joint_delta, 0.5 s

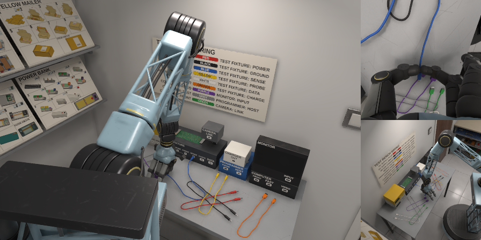R joints 17 57 16 114 -42 18 -122, 604 -25 42, -6 3 -100, -91 41 7, 0, tips 0 -14 158, 30 104 171, 0 7 160, -30 104 172. Torso joints 677. Base. Camera -403 -237 975, 85 12 -52, 15 -99 2

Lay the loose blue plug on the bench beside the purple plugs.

R434491417596379396460500t500502499i500504498m500495497r500503499
